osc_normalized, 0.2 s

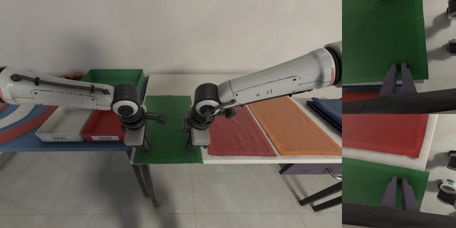R 461 -76 838, 18 4 -98, -98 0 -18, 14. L 462 99 838, 19 -3 -98, -98 0 -19, 13. Base. Head 0 43. Camera 152 0 1289, 73 0 -68, 0 -100 0

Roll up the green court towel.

[-0.097, -0.002, -0.007, 0.000, 0.000, 0.000, 0.78, -0.101, 0.000, -0.001, 0.000, 0.000, 0.000, 0.79, 0.000, 0.000, 0.000, 0.000, 0.000]
